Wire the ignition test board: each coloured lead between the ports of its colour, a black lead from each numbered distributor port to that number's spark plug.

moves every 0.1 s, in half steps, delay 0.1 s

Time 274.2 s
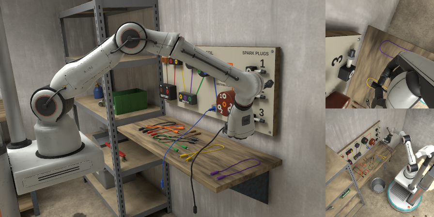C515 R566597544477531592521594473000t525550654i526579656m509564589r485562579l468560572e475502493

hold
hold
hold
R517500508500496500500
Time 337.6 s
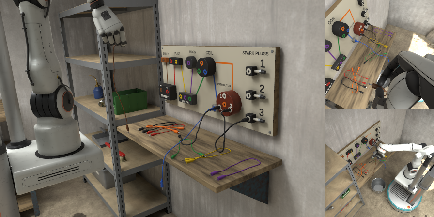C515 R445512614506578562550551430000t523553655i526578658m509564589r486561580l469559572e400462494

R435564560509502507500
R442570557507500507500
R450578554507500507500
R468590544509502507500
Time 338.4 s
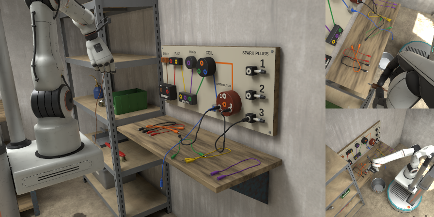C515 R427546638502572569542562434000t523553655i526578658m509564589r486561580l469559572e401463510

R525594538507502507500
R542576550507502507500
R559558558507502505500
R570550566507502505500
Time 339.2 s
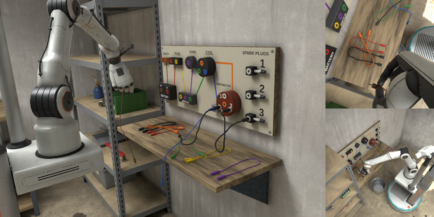C515 R447576663498566575534571438000t523553655i526578658m509564589r486561580l469559572e411473539

R572542564507502505500
R567534559508502503500
R564528553508502503500
R553518541
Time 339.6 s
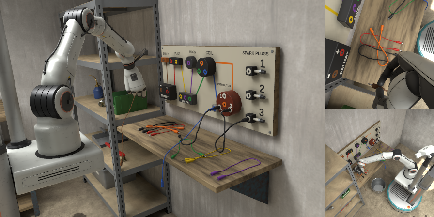C515 R462585679497563578530575441000t523553655i526578658m509564589r486561580l469559572e419485553

R541512528504502501500
R522504513
hold
hold
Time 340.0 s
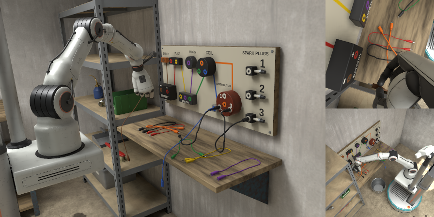C515 R471588686497561579528576442000t523553655i526578658m509564589r486561580l469559572e424493559

hold
hold
hold
hold
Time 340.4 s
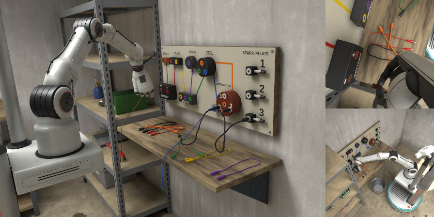C515 R471588686497561579528577442000t523553655i526578658m509564589r486561580l469559572e424493559

hold
hold
hold
hold
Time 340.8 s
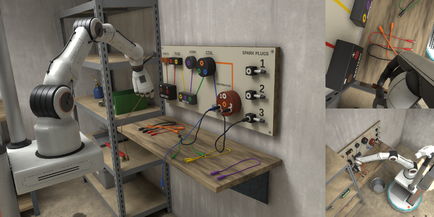C515 R471588686497561579528577442000t522553655i526578658m509564589r486561580l469559572e424492559

hold
hold
hold
hold
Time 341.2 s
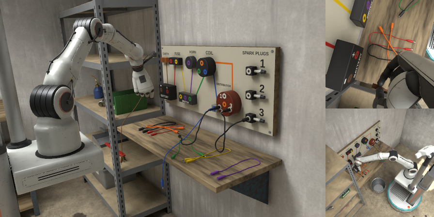C515 R471588686497561579528577442000t522553655i526578658m509564589r486561580l469559572e424493559

hold
hold
hold
hold
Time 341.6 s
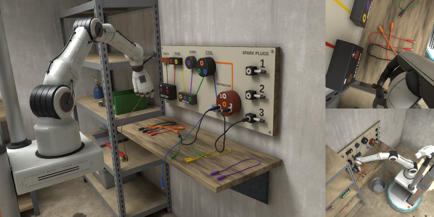C515 R471588686497561579528577442000t522553655i526578658m509564589r486561580l469559572e424493559

hold
hold
hold
hold
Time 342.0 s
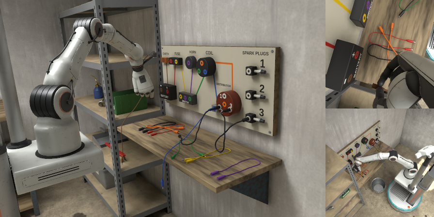C515 R471588686497561579528577442000t522553655i526578658m509564589r486561580l469559572e424492559

hold
hold
R515498506500498500500
R532500518500498502500
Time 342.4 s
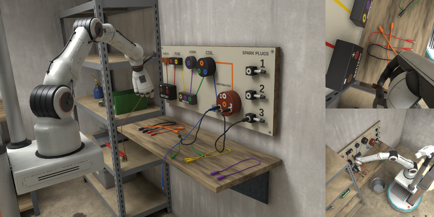C515 R471588686497561579528577442000t522553655i526578658m509564589r486561580l469559572e424492559

R541502522500498502500
R538502519500498502500
R526498514
R515498508500498500500
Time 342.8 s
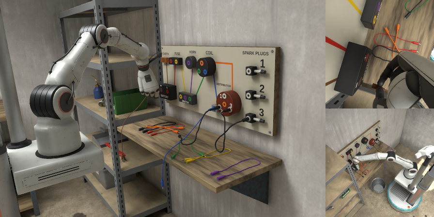C515 R479589691495562579528576442000t522553655i526578658m509564589r486561580l469559572e429500564

R508498501
hold
hold
hold
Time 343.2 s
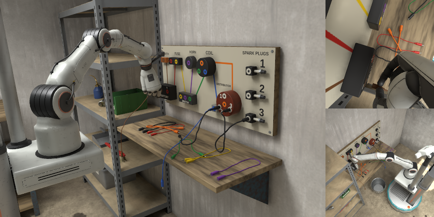C515 R481589693494562578528576442000t522553655i526578658m509564589r486561580l469559572e431503565

hold
hold
hold
hold
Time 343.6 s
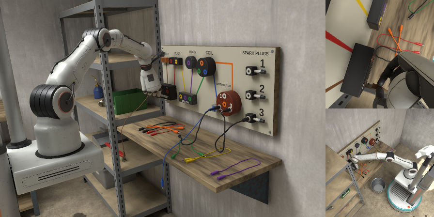C515 R481589693494562578528576442000t522553655i526578658m509564589r486561580l469559572e430503565

hold
hold
hold
R501498496
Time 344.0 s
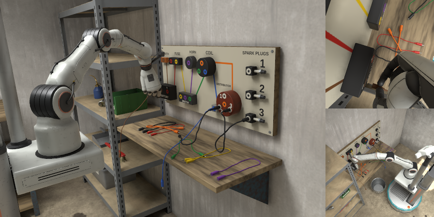C515 R481589693494562578528576442000t522553655i526578658m509564589r486561580l469559572e430503565

R506496497
R508496499
R506498499
R504498499
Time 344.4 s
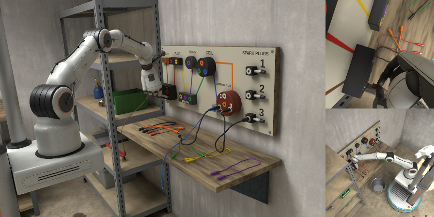C515 R482588693494562578528576442000t522553655i526578658m509564589r486561580l469559572e431504566

R504498499t502524487i506473479
hold
R502498498
R502498498
